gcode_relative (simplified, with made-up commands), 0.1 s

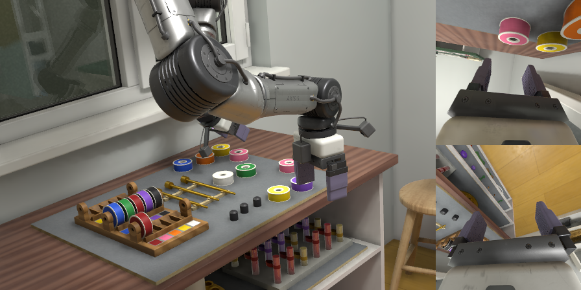R 329 -117 147, 0 0 -100, 64 -77 0, 94. L 46 400 91, 39 65 -65, -86 52 0, 60. Camera 453 -1286 628, -25 92 -31, 97 23 -10

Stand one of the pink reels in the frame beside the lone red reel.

T2 G91 G1 X-0.1 Y0.3 Z-4.1
